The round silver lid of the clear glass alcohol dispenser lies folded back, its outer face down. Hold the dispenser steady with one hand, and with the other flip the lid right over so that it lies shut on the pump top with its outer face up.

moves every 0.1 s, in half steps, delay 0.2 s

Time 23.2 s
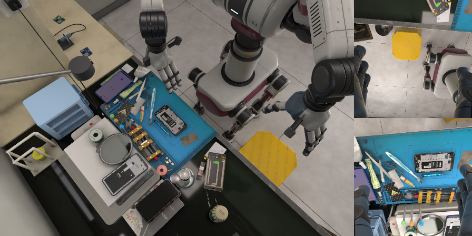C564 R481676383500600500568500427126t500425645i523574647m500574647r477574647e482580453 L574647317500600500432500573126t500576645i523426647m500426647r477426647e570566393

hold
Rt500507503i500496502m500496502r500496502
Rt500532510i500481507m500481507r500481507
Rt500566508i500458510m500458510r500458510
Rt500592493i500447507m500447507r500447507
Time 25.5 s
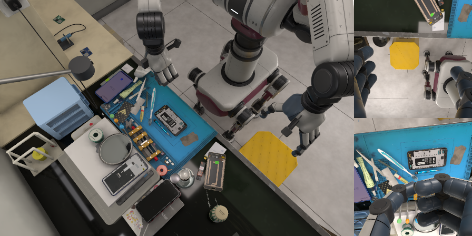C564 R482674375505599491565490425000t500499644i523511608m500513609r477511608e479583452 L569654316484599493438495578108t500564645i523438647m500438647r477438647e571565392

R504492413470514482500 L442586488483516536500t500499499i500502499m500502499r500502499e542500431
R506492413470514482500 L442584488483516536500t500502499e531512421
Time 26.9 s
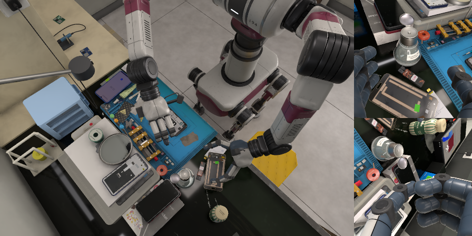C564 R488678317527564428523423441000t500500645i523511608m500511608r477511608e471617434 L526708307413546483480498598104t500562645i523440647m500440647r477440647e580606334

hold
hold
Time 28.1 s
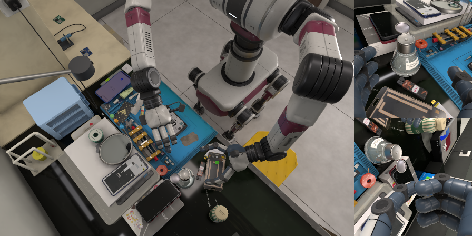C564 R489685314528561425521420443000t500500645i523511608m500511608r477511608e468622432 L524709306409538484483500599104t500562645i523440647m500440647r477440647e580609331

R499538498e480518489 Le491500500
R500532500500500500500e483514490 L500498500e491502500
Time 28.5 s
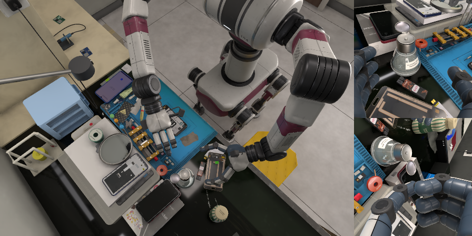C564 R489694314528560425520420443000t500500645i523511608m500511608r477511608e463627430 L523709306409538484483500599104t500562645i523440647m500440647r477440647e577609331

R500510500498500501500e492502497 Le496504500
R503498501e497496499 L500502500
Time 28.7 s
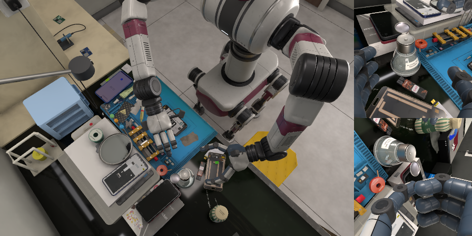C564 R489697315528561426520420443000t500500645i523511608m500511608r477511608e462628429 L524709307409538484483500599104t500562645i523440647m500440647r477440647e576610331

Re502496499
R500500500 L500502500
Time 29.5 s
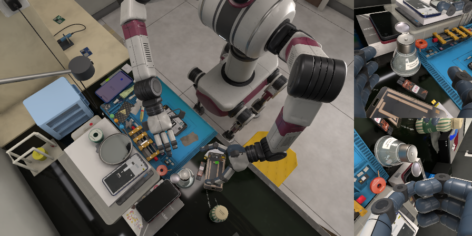C564 R489697315528560425520420444000t500500645i523511608m500511608r477511608e462627429 L523710306409537485483500599104t500562645i523440647m500440647r477440647e576611331

R499510494 L454536479t500496500i500503500m500503500r500503500
R500514489 L450532480i500501500m500501500r500501500
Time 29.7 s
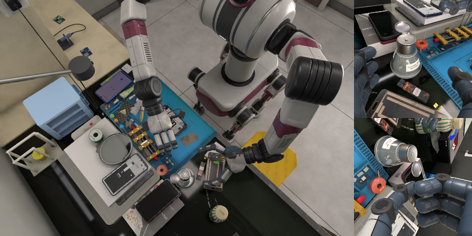C564 R489697315528560425520420444000t500500645i523511608m500511608r477511608e462627429 L521712305408537485484500599104t500562645i523440647m500440647r477440647e575612330

R499516487 L451530482t500495501i500503501m500503501r500503501
R498520486501500502500 L457526486500500500500t500498500i500505500m500505500r500505500
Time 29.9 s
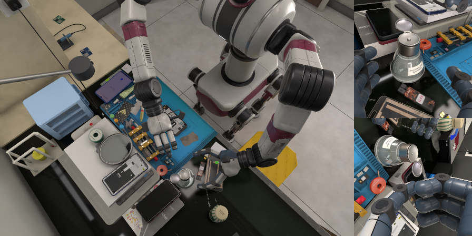C564 R489698314528560425520420444000t500500645i523511608m500511608r477511608e462628428 L514716302408538486485500599099t500559645i523442647m500442647r477442647e570618328

R498522486 L461520491t500498500
R497522484 L469514494t500498500e475520502
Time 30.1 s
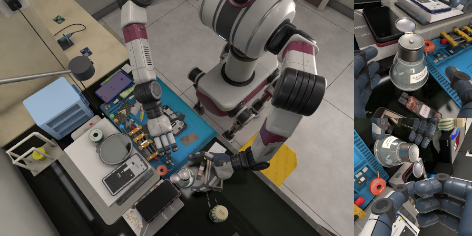C564 R489700312528560425521420444000t500500645i523511608m500511608r477511608e462630426 L509719301408538486485499599096t500557645i523443647m500443647r477443647e568621328

R497524484 L476510495t500494500i500507500m500507500r500507500
R497524484 L486508497t500491500i500512500m500512500r500512500
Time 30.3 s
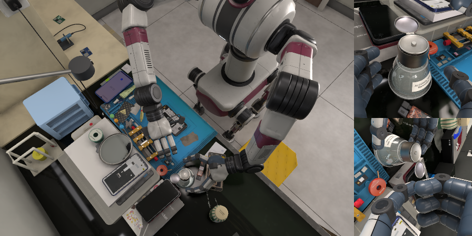C564 R488702311528561425521420443000t500500645i523511608m500511608r477511608e463633425 L505721300408537486485499599092t500556645i523446647m500446647r477446647e565623328

R499522483 Lt500491500i500512500m500512500r500512500
R499520483 Lt500492500i500512500m500512500r500512500
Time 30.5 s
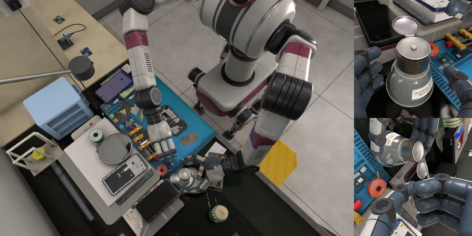C564 R488705309528561425521421443000t500500645i523511608m500511608r477511608e463636423 L503722299408538486485499599086t500553645i523449647m500449647r477449647e564624328

R499522483 Lt500494500i500512500m500512500r500499500
R499520483 Lt500494500i500512500m500512500
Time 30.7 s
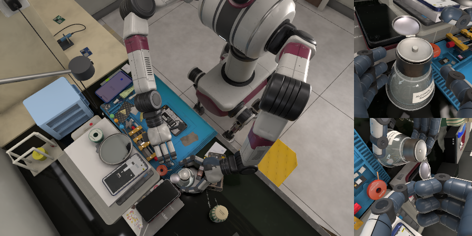C564 R488706308528561425521420443000t500500645i523511608m500511608r477511608e463637423 L503723299408538486485499599075t500549645i523456647m500456647r477455647e564624328

R501518487 Lt500493500i500505500m500506500
R502514488498502501500 Lt500491500i500505500m500499500
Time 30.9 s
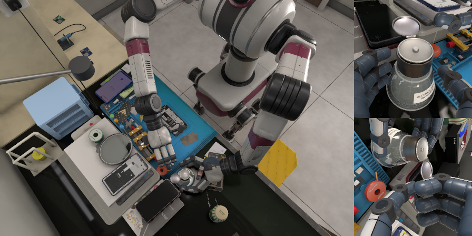C564 R488709305528561425521420443000t500500645i523511608m500511608r477511608e464641420 L503722299408538486485500599064t500545645i523464647m500463647r477455647e564624328

R502514488 Lt500489500i500504500
R500512491 Lt500496500i500501500m500501500r500501500
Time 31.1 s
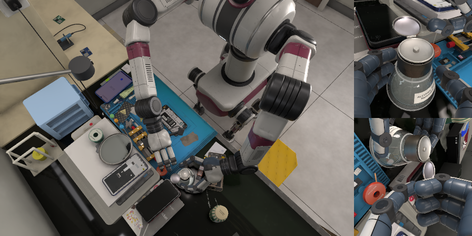C564 R488711304528561425521420443000t500500645i523511608m500511608r477511608e465643419 L503722299408538486485500599060t500542645i523468647m500464647r477454647e564624328

R501508493 Lt500498499i500501499m500505499r500503500
Lt500495498i500503499m500509499r500506500
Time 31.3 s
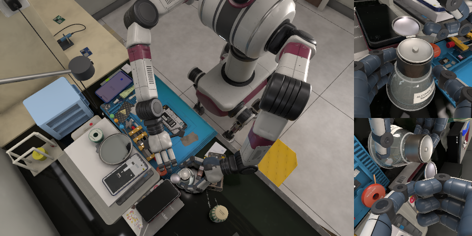C564 R488712303527560425521420444000t500500645i523511608m500511608r477511608e466644419 L503722299408538486485500599058t500538646i523470647m500462647r477454647e564624328

Lt500492498i500504499m500510499r500507500
Lt500491498m500508499
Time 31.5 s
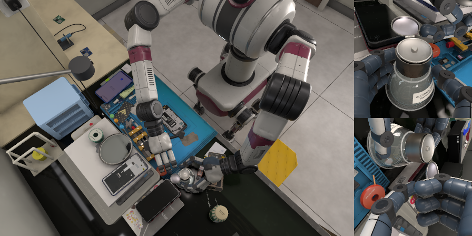C564 R488713302527560425521420444000t500500645i523511608m500511608r477511608e466645418 L503722299408538486485500599058t500538645i523471646m500462647r477455647e564624328

Lt500489498i500504500m500510499r500507500
hold
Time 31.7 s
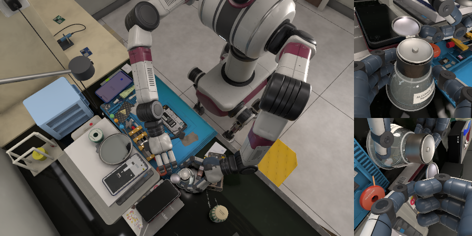C564 R488713302527560425521420444000t500500645i523511608m500511608r477511608e466645418 L503722299408538486485500599057t500537645i523473646m500463647r477456647e564624328

R503502492500498500500 Li500503500
R511502480500496500500
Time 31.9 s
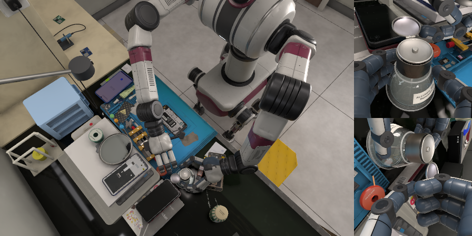C564 R488713302527560425521420444000t500500645i523511608m500511608r477511608e466645418 L503722299408538486485500599056t500537645i523474646m500463647r477456647e564624328

R516502471500496500500
R518500470
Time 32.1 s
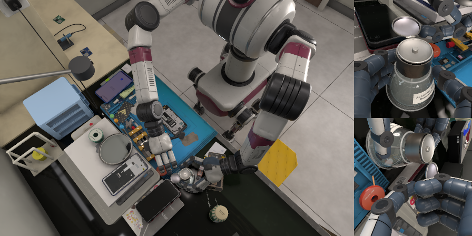C564 R489713301528560425521420444000t500500645i523511608m500511608r477511608e467647417 L503722299408538486485500599056t500537645i523476646m500463647r477456647e564624328

R513496475500498500500
R505488481500496500500
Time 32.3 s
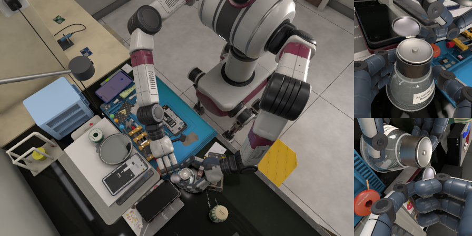C564 R491713298529560426522420444000t500500645i523511608m500511608r477511608e470649414 L503722299408538486485500599056t500537645i523476646m500463647r477456647e564624328

R502482488500494500500
R500474496500492500500
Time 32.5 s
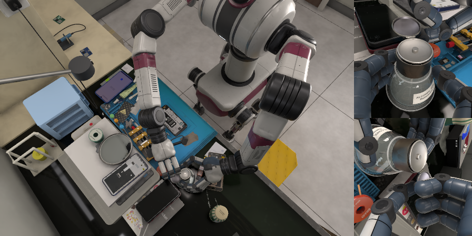C564 R492713295529560426523420444000t500500645i523511608m500511608r477511608e472651413 L503722299408538486485500599056t500537645i523476646m500463647r477456647e564624328

R504470500500490500500
R509468505500488500500
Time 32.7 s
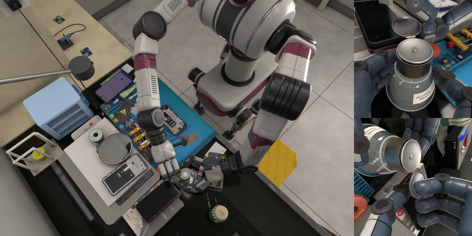C564 R492711294531560427524420444000t500500645i523511608m500511608r477511608e472651413 L503722299408538486485500599056t500537645i523476646m500463647r477456647e564624328

R514474507500486500500
R520480511500486500500
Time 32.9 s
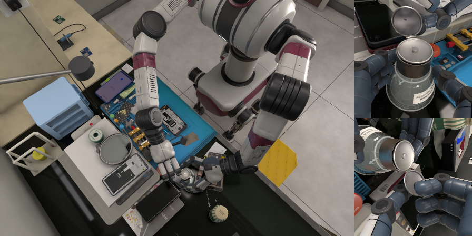C564 R493707295534561428526420445000t500500645i523511608m500511608r477511608e472650413 L503722299408538486485500599056t500537645i523476646m500463647r477456647e564624328

R523488514500486500500
R526494515500486500500
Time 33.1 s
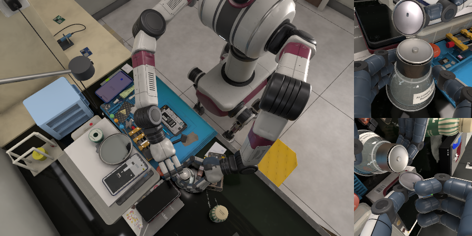C564 R494705296537561430529420447000t500500645i523511608m500511608r477511608e471649414 L503722299408538486485500599056t500537645i523476646m500463647r477456647e564624328

R527500512499488498500
R525506513499488498500
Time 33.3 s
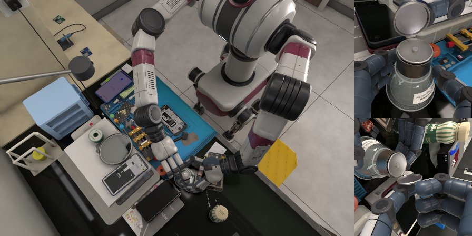C564 R497703297541561432532420448000t500500645i523511608m500511608r477511608e471649414 L503722299408538486485500599056t500537645i523476646m500463647r477456647e564624328

R521510513
R515510509500496500500
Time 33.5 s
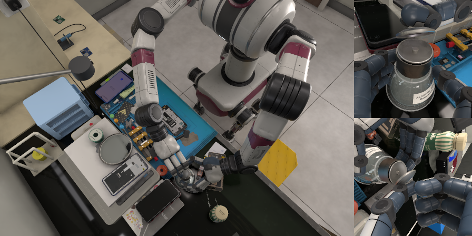C564 R500704298544560433534420450000t500500645i523511608m500511608r477511608e470649414 L503722299408538486485500599056t500537645i523476646m500463647r477456647e564624328

R511510506
R508510503
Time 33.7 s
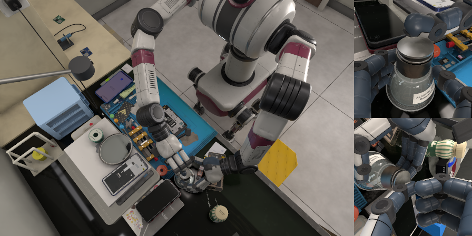C564 R502704300545560434535420451000t500500645i523511608m500511608r477511608e470649415 L503722299408538486485500599056t500537645i523476646m500463647r477456647e564624328

hold
Rt500496501 L500500500
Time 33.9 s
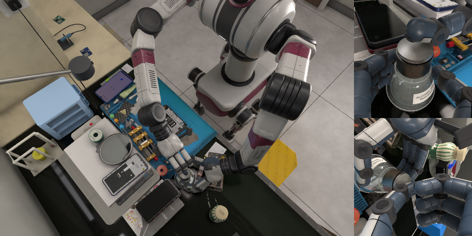C564 R503705300546560434535420451000t500502644i523511608m500511608r477511608e469649415 L503722299408538486485500599056t500537645i523476646m500463647r477456647e564624328

R501500502
R499490503t500494502
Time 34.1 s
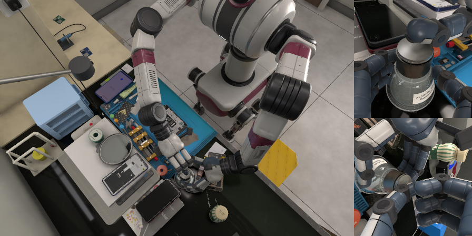C564 R503705300546560434535420451000t500503644i523511608m500511608r477511608e469649415 L503722299408538486485500599056t500537645i523476646m500463647r477456647e564624328

R491478510
R482468519e476478521
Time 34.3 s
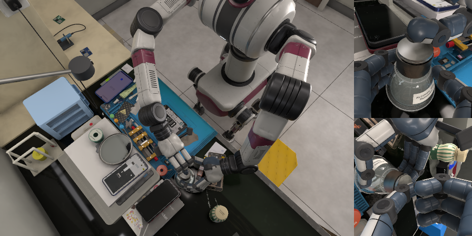C564 R503705301546560435535420451000t500502644i523511608m500511608r477511608e469648415 L503722299408538486485500599056t500537645i523476646m500463647r477456647e564624328

R473468527t500500501e469476529
R472476532t500501500e468478531
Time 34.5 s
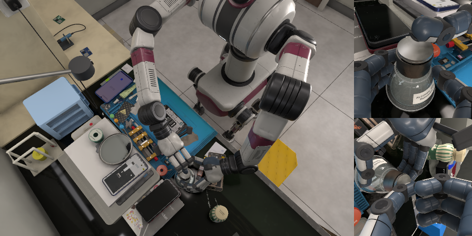C564 R502703301546560435535420451000t500499645i523511608m500511608r477511608e468647416 L503722299408538486485500599056t500537645i523476646m500463647r477456647e564624328

R478484525
R489492514
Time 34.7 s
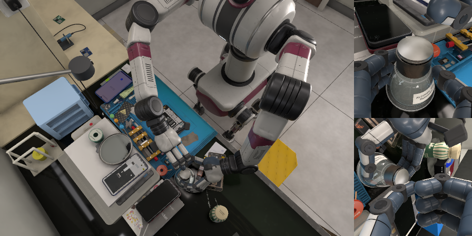C564 R499699305546560434535420451000t500498646i523511608m500511608r477511608e463643421 L503722299408538486485500599056t500537645i523476646m500463647r477456647e564624328

hold
hold
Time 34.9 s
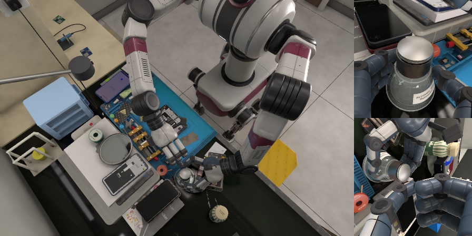C564 R497698308546560434535420451000t500499645i523511608m500511608r477511608e462642422 L503722299408538486485500599056t500537645i523476646m500463647r477456647e564624328

hold
R498494505 Lt500495500m500505500r500504500
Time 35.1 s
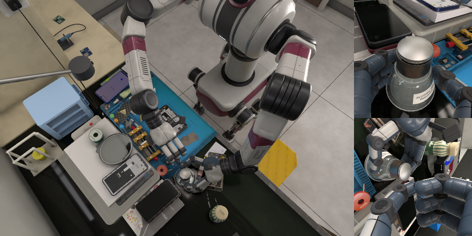C564 R497698308546560434535420451000t500499645i523511608m500511608r477511608e462642422 L503722299408538486485500599056t500537645i523476646m500463647r477456647e564624328

R493486509 Lt500501500i500501500m500501500r500500501
R487478516 Lt500501500i500498500m500498500r500498500
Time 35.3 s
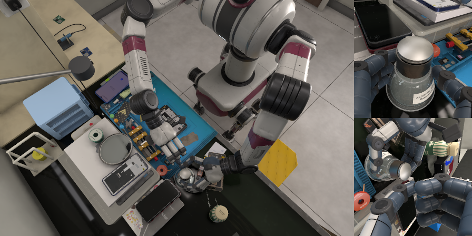C564 R497697308546560435535420451000t500499645i523511608m500511608r477511608e461642423 L503722299408538486485500599056t500537645i523476646m500463647r477456647e564624328

R485474520 Lt500503500i500497500m500497500r500497500
R482470523 Lt500503500i500495500m500496500r500496500
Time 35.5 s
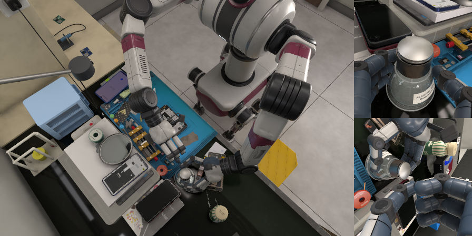C564 R495695310546560434535420451000t500499645i523511608m500511608r477511608e460640424 L503722299408538486485500599058t500538645i523476646m500462647r477455647e564624328

R483468525 L503500501t500508500i500487501m500493500r500492500
R482466528 L513494501t500515500i500474501m500485500r500485500
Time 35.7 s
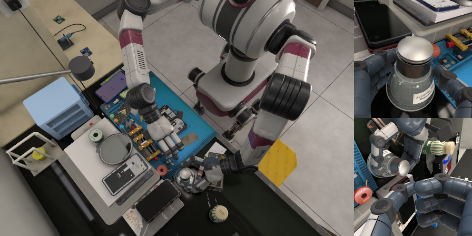C564 R494692312546560434535420451000t500499645i523511608m500511608r477511608e458637427 L503722299408538486485500599061t500540645i523474646m500460647r477453647e564624328

R482466528 L526488504t500519500i500472501m500483500r500483500
R483466525 L537480506i500479499r500490499
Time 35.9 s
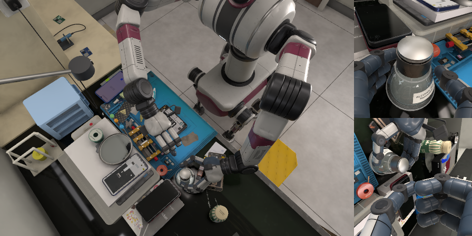C564 R492688315546560434535420451000t500499645i523511608m500511608r477511608e457635430 L504722299408538486485500599073t500545645i523463647m500455647r477446647e565623328

R484470522 L544476505r500498499
R486476519 L546466506i500496499r500504499
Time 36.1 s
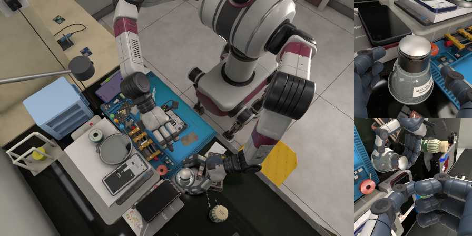C564 R490685317546560434535420451000t500499645i523511608m500511608r477511608e456633432 L507721300408538486485500599090t500554645i523449648m500446647r477438648e566622328

R490482513 L549458507r500505500
R494490507 L549452507t500501500
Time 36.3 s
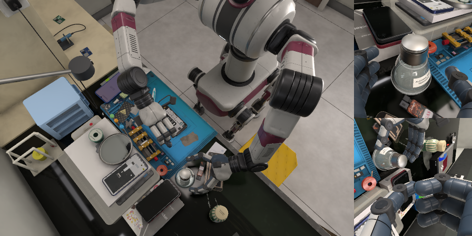C564 R489683319546560434535420451000t500499645i523511608m500511608r477511608e455631434 L512718300408538486485500599098t500559645i523443647m500442647r477438647e569620328

R499496503 L546450506
L535456505r500501500e524462520
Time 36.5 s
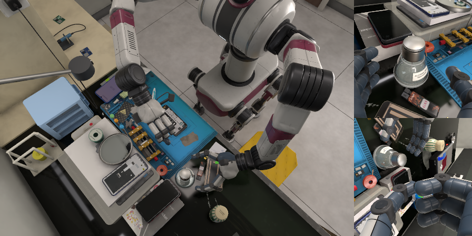C564 R488681321546560434535420451000t500499645i523511608m500511608r477511608e454629436 L518711301408538486484500599099t500559645i523443646m500442647r477441647e574613330

L524464505e513468520
L512480502
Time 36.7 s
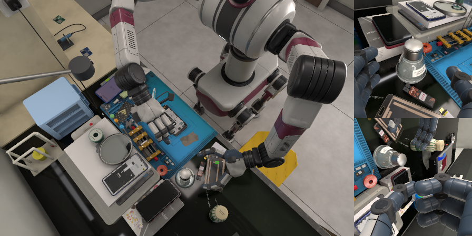C564 R488680321546560435535420451000t500499645i523511608m500511608r477511608e454629436 L522707302408538486485500599100t500560645i523443646m500442647r477442647e577608332

hold
hold
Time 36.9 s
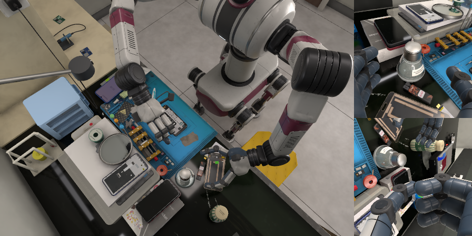C564 R488681321546560435535420451000t500499645i523511608m500511608r477511608e454629436 L524704302408538486485500599100t500560645i523443646m500442647r477442647e578607333

L500500500
hold
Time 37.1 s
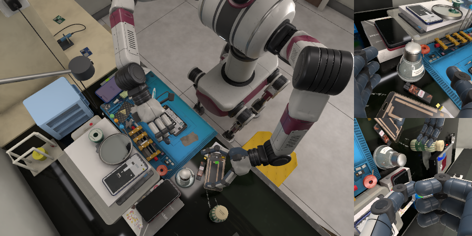C564 R488681321546560435535420451000t500499645i523511608m500511608r477511608e454629436 L524704302408538486485500599100t500560645i523443646m500442647r477442647e578606334

hold
hold
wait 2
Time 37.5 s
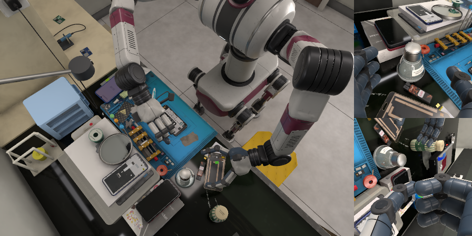C564 R488680321546560435535420451000t500499645i523511608m500511608r477511608e454629436 L524704302408538486485500599100t500560645i523443646m500442647r477442647e578606334

hold
hold
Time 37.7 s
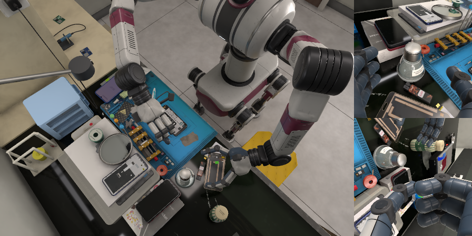C564 R488681321546560435535420451000t500499645i523511608m500511608r477511608e454629436 L524704302408538486485500599100t500560645i523443646m500442647r477442647e578606334

hold
hold
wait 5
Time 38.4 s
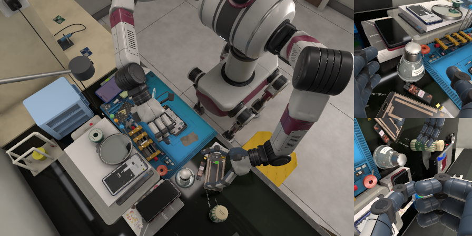C564 R488681321546560435535420451000t500499645i523511608m500511608r477511608e454629436 L524704302408538486485500599100t500560645i523443646m500442647r477442647e578606334

done
